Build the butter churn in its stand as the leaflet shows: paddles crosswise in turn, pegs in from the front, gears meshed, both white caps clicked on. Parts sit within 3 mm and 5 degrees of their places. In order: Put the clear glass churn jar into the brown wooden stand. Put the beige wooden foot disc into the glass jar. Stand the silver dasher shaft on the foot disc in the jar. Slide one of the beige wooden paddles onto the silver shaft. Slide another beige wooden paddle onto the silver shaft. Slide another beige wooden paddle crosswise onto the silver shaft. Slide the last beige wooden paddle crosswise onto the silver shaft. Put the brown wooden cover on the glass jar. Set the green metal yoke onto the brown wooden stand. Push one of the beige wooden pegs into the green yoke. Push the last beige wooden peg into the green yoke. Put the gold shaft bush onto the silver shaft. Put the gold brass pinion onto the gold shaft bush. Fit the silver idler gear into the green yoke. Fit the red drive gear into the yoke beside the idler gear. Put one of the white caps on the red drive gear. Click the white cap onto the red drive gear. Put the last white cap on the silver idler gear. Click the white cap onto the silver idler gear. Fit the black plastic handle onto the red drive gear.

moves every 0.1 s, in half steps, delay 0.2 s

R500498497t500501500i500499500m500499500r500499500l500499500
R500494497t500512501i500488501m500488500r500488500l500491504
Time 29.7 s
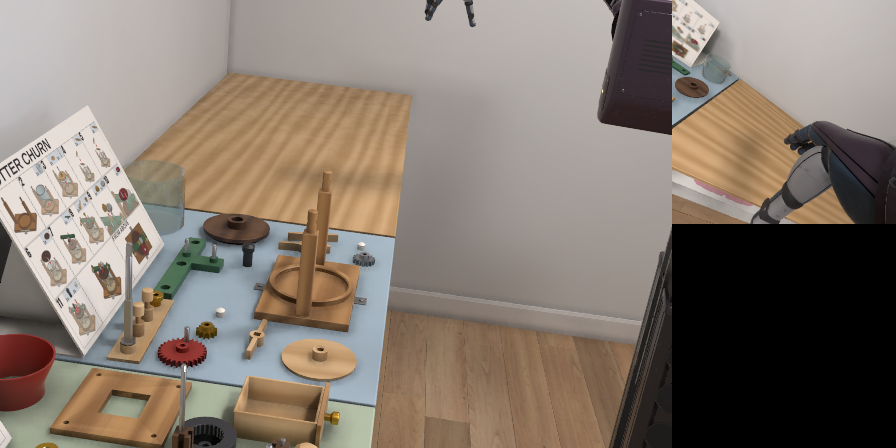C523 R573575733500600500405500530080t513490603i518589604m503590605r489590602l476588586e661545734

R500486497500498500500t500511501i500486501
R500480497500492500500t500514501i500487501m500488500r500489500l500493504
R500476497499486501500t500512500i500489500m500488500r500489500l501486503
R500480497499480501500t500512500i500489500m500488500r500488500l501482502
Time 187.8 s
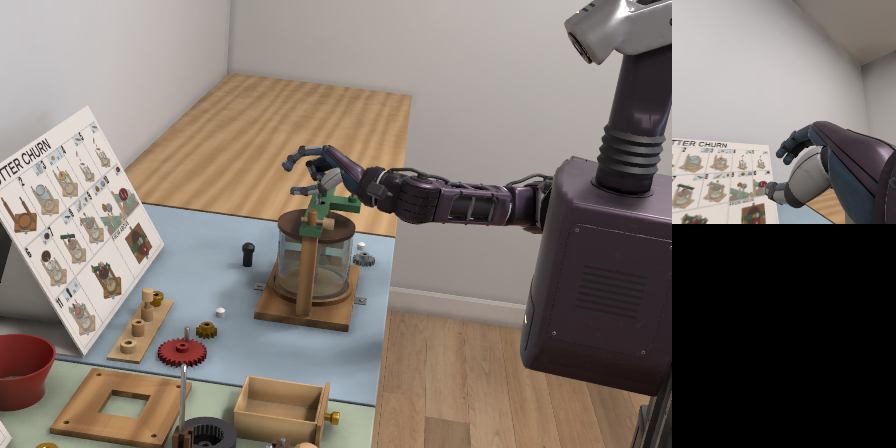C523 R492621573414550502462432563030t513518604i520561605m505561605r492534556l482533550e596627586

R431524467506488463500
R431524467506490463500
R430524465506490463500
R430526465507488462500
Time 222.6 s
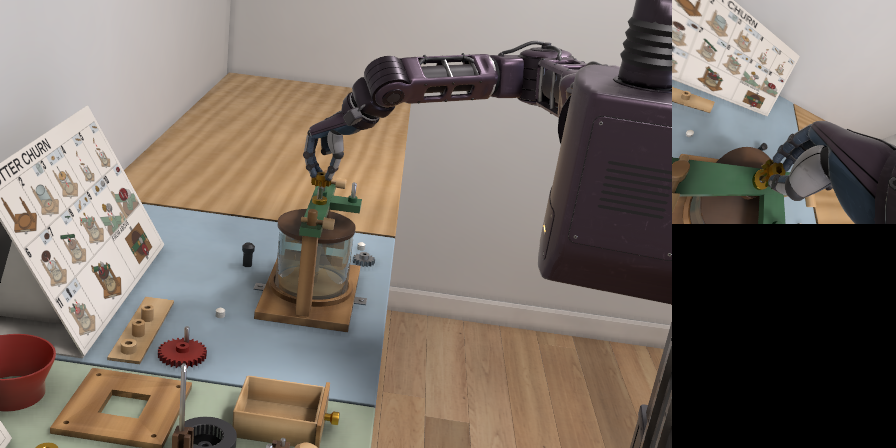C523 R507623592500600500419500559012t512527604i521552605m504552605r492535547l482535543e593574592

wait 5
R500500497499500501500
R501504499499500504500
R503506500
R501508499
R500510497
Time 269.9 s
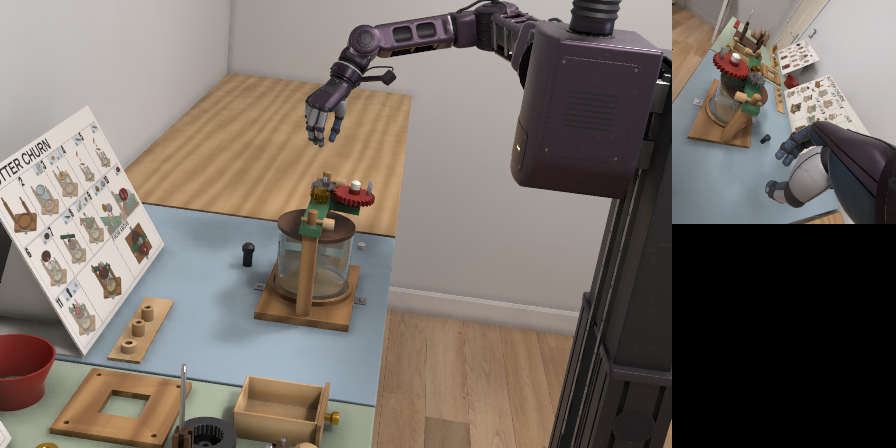C523 R511631652497600502438500422026t513519604i520558605m506558605r492534555l482533550e588569674

R550586491500480497500
R547586491500480497500
R547586491499482499500
R547584491499482499500
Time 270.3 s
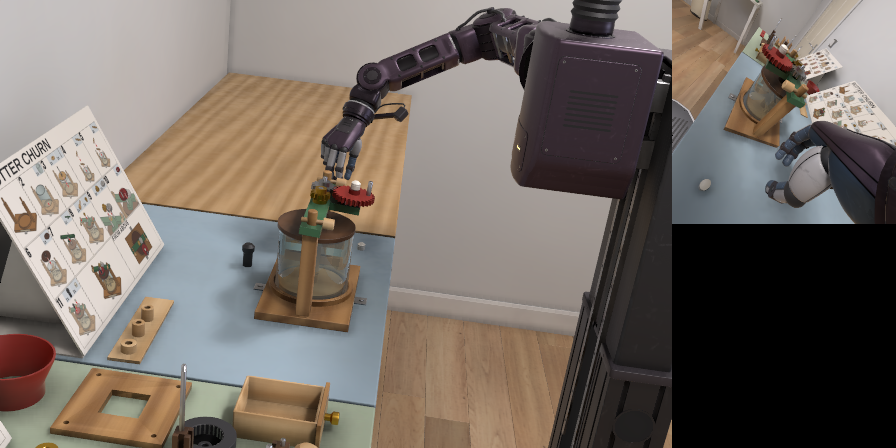C523 R521649650498600501450500414026t513519604i520558605m506558605r492534555l482533550e588573674

R540576492500484497500e477520494
R530564493501488499500e477518494
R518544496500492500500
R510524496
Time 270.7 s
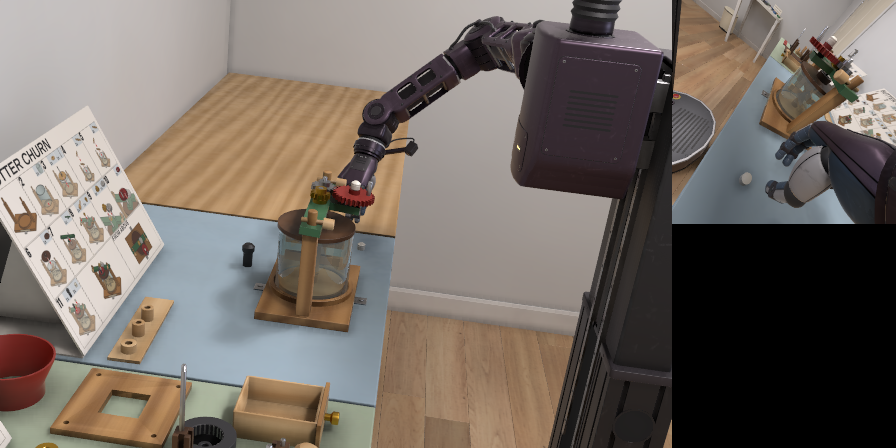C523 R530667649500600500460500408026t513519604i520558605m506558605r492534555l482533550e584578673

R506510497
hold
hold
hold
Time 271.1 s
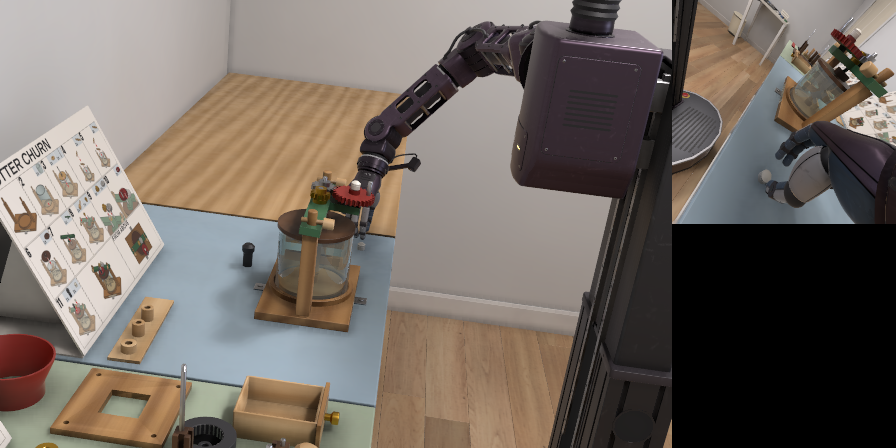C523 R532672649500600500463500407026t513519604i520558605m506558605r492534555l482533550e583579672

hold
R499510499
R499520499
R499528496
R500530497t500504500i500495500m500495500
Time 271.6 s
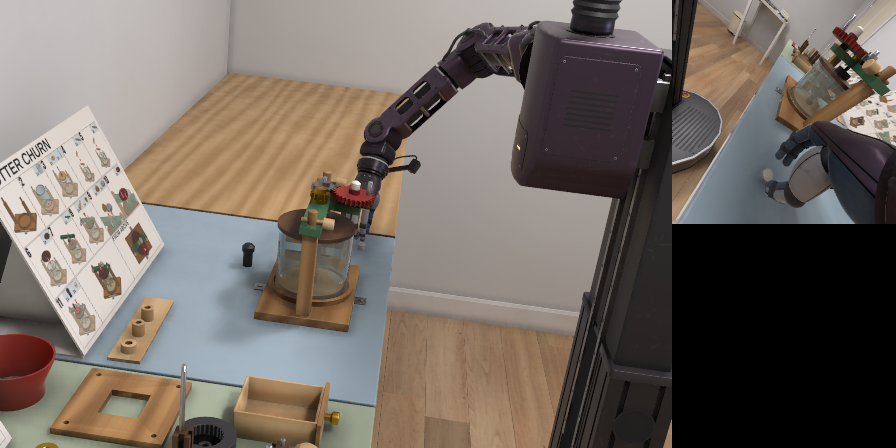C523 R532674649500600500463500407026t513519604i520558605m506558605r492534555l482533550e582581672

R500524497
R500514497i500495500m500495500
Rt500503500i500495500m500495500
Rt500503500i500495500m500495500
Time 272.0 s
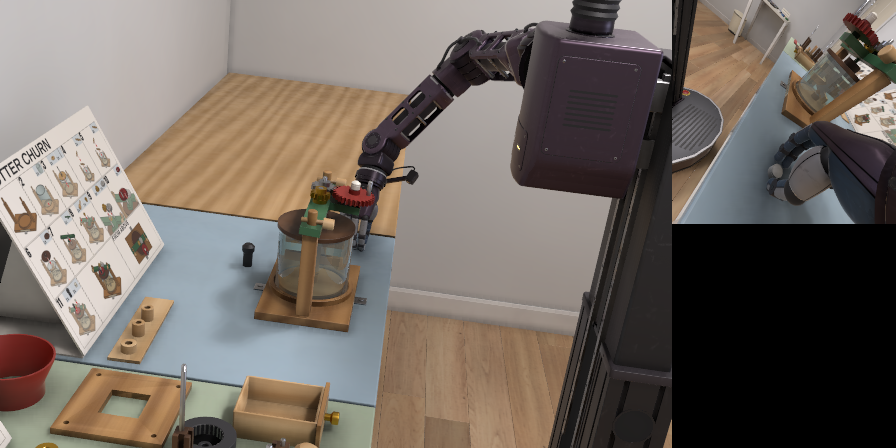C523 R532679648500600500462500407018t513523604i520554605m506554605r492534555l482533550e579584671

Ri500494500m500495500
Rt499503500i500494500m500495500
Rt500499500i500499500m500495500
Rt500501500i500498499m500499499
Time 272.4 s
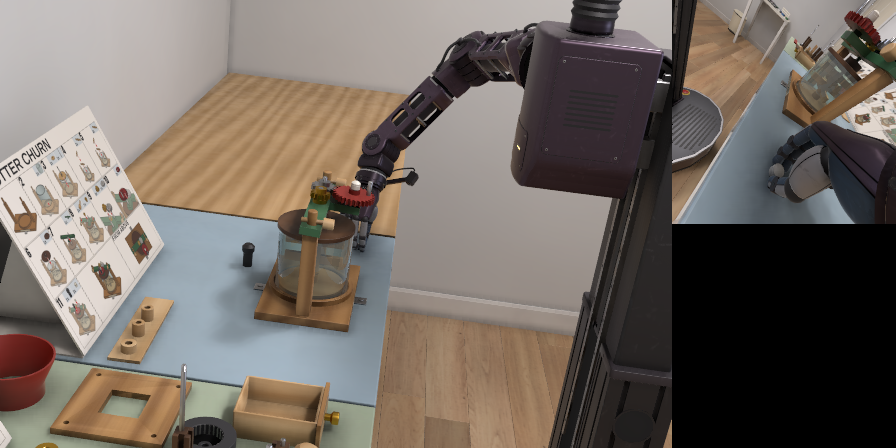C523 R532679648500600500462500407011t513524604i520549606m506548606r492534555l482533550e579584671

Rt501509498i499495498m499497498r500500499l501500499
R500494497t501516495i498493497m499496497r500500497l501500498
R499484496t501514496
R493464493i499493498m500495498l501500498
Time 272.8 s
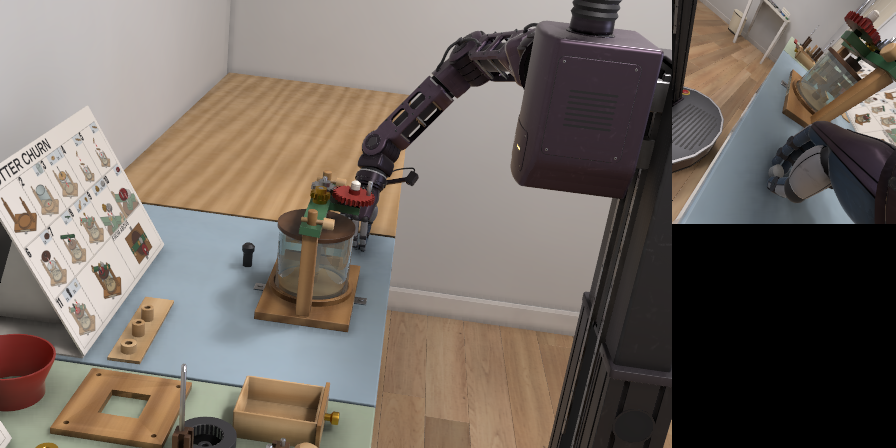C523 R532679648500600500463500407009t513525604i520548605m505547605r492534554l482533549e580584671

R485440487500502500500i499492498r500500498l501500498
R476420479500506500500r500500498
R468404470501508501500i498492497r500500498l500500498
R462400464500508503500t502513496m500494497r500500498l500500498
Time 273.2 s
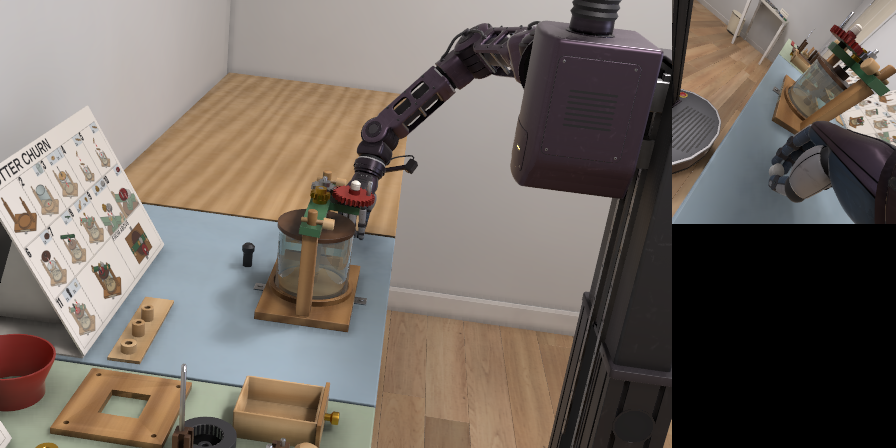C523 R529667646500600500461500408008t512526604i520548606m505547605r492534552l483533547e583578673

R461398463500508503500t502512497m500495498r500500498
R461396463499508501500r500500498l500501498
R465394464499508501500t502513496
R468398459500510503500t502515495i498491497m499494497r500501499
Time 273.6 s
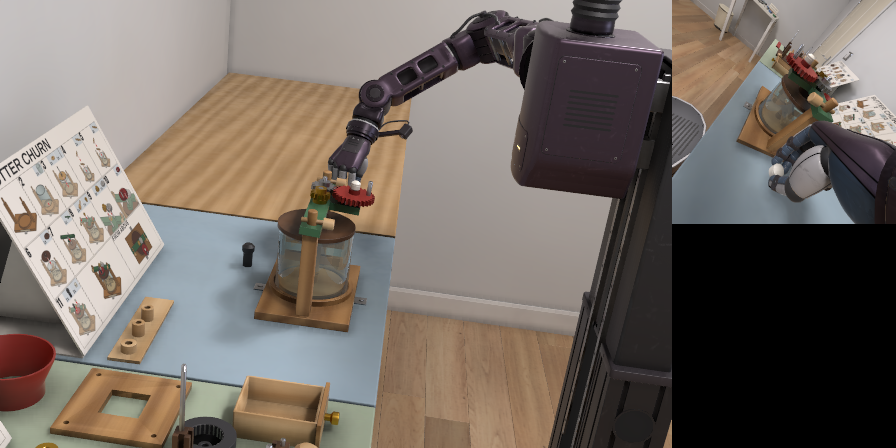C523 R520646639497600500456499410008t513526604i520547606m506546605r492533549l482533544e587572674

R472404452500510503500t502517494i498490496l500501499
R478418440499510501500t502515495i498491496r499501499
R484434423499510501500t502511497i498492497m500496498
R487456407500510503500r499501499
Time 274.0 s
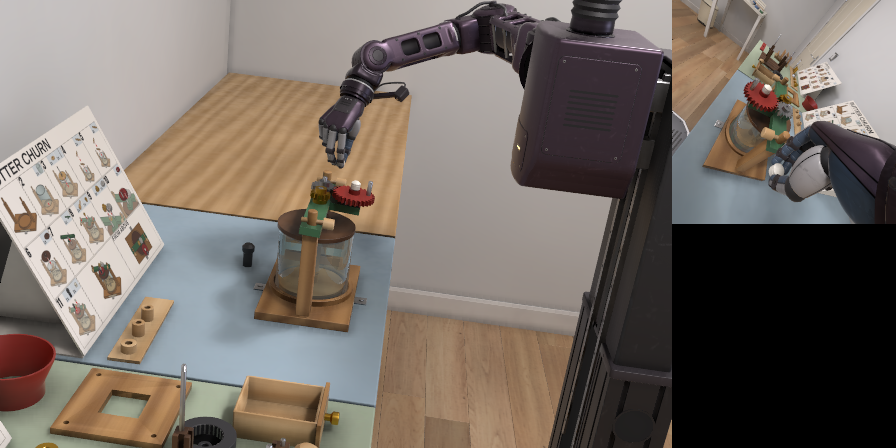C523 R515626629496600501449498414007t512527604i521548606m505546605r492534548l482534543e586568674

R487478395500512503500l500501500
R484496401500510503500t502512496r500501499
R484510415499508501500r500501499
R485516439499508501500t502514496i497490497m500495498
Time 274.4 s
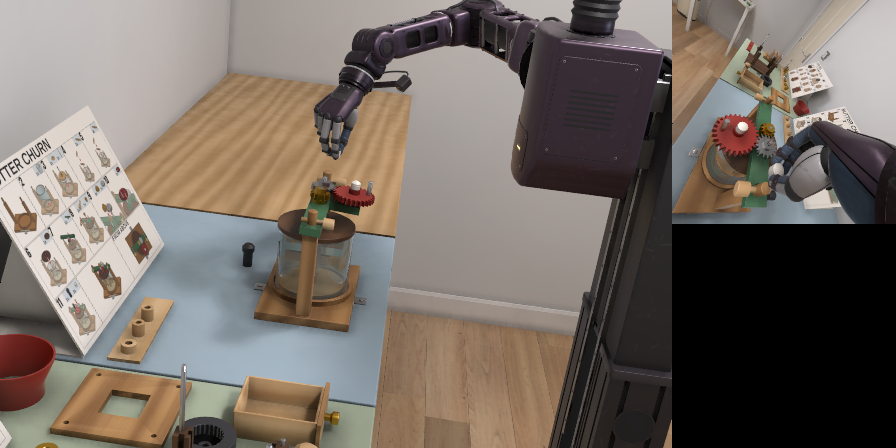C523 R511620610494600502443498418008t513526604i521548606m505546605r491535547l482535543e575567672

R490518465t502515495i497489496
R497512483t502511496i498491496m500496498
hold
R501500496
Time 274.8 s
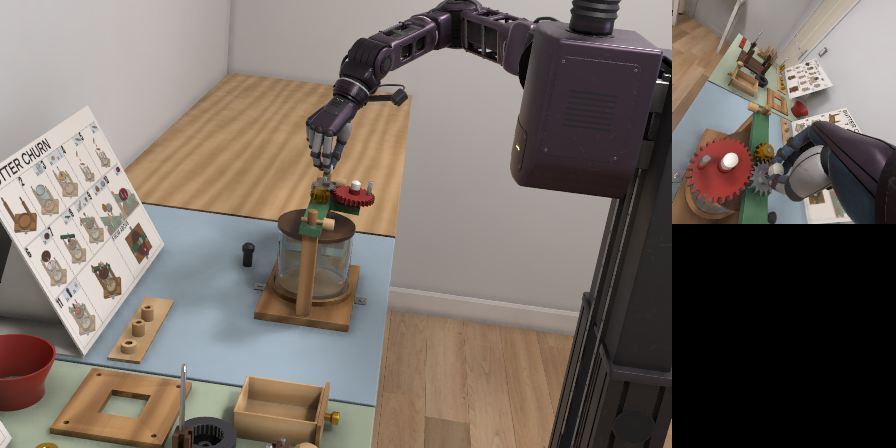C523 R509624601493600501440497420007t513527604i520548606m505546605r491536547l482536543e568568669

Rm500497499
hold
hold
R500502500500500503500
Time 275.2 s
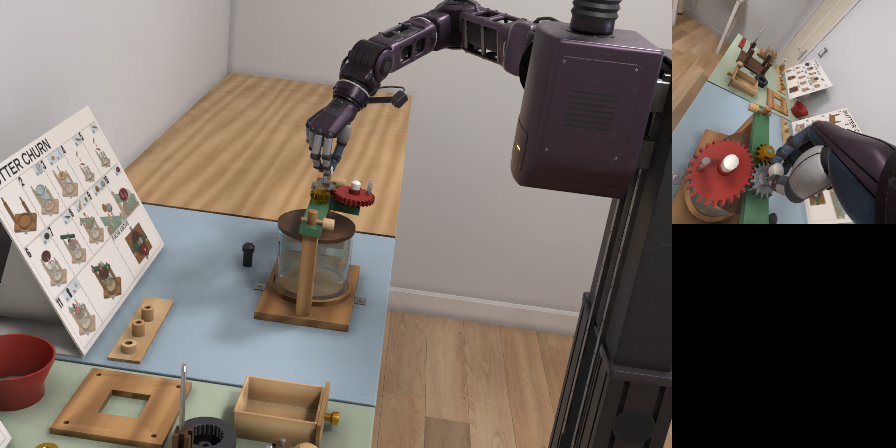C523 R509624601493600501440497420008t513526604i521548605m506546605r491536547l482536543e567568669

R500506503497500506500
R500508503494500506500
R501508501
R501510499
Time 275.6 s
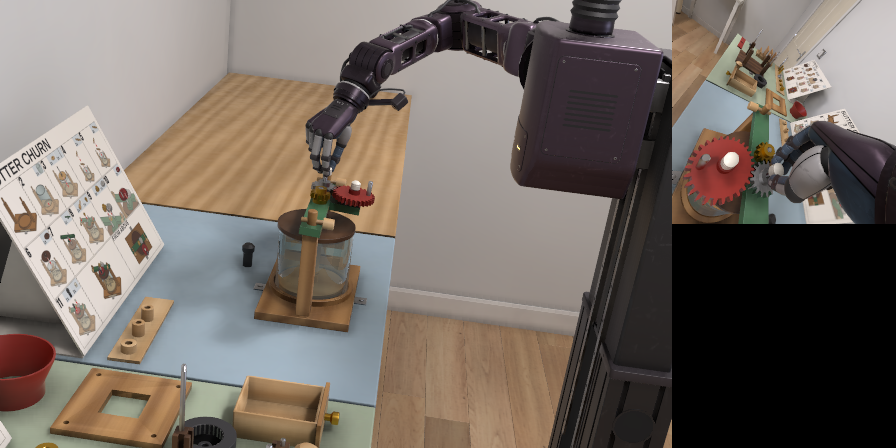C523 R509625602490600499441494420008t513526604i521548605m506546605r491536547l482536543e569569669

R500512497
hold
R500504497t502513497i497491497
Rt502512497
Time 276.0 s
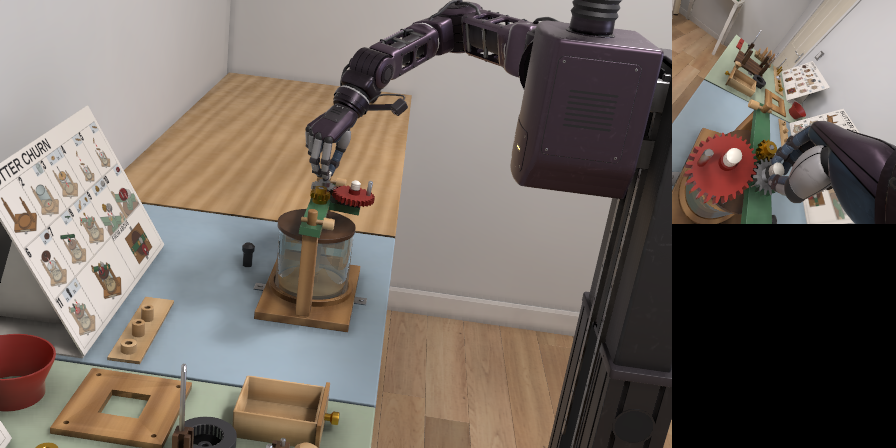C523 R509627602490600499441493420007t513526604i521548605m506546605r491536547l482536543e569570669

Re494480500
hold
hold
hold
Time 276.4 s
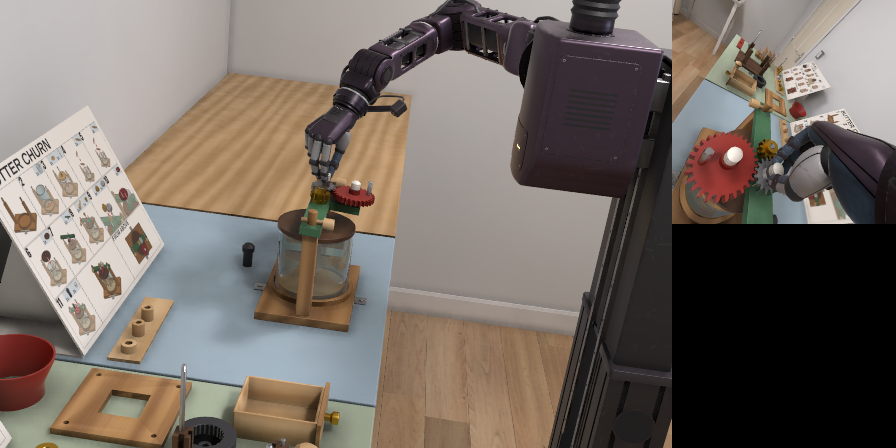C523 R508627602490600499441493420008t513527604i520548606m506546605r491536547l482536543e568567669

Rt501509498i499493498m500498499
Rt500503499i500497499m500499499
Rt500499500i500501500m500501500
Rt500497500i500503500m500503500
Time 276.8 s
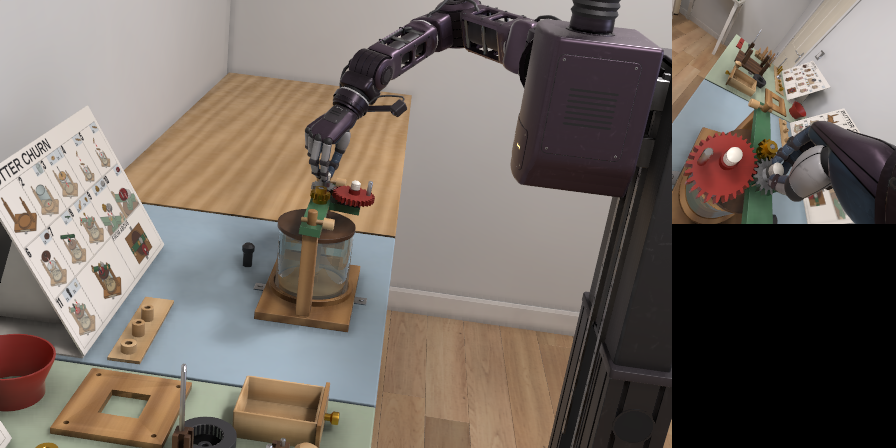C523 R509627602490600499441493420008t513526604i520549606m506546605r491536547l482536543e568567669

Rt500495500i499505500m500505500
Rt500493500i499510499m500512500r500500503l500498502
Rt500496500i500507499m500510500r500499503l500499502
Rt500501500i500504500m500506500r500498506l500499504
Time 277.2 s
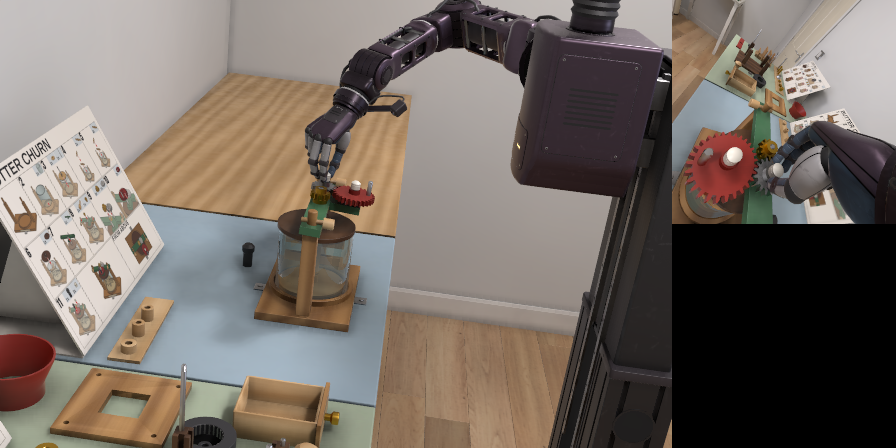C523 R509627602490600499441493420019t513521604i520554606m506552605r491536547l482535543e568567669

Rt500502500m500501500r500500503l500499502
R503492497504500499500i500499500r500500503l501498503
R506482497506500497500r500500502l501499503
R506480497l501500503
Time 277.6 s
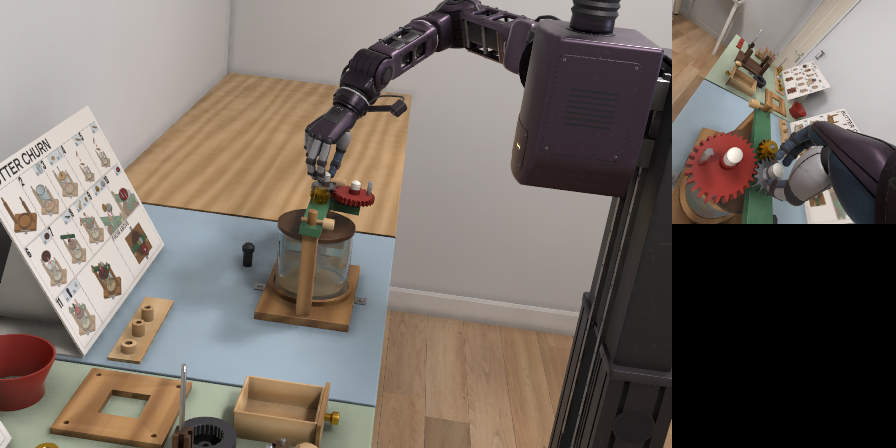C523 R509626602491600499440494420024t513521604i520558606m506558605r491535552l482533547e568567669

R503482497501500499500r500500502l500500502
hold
Rr500500501
hold
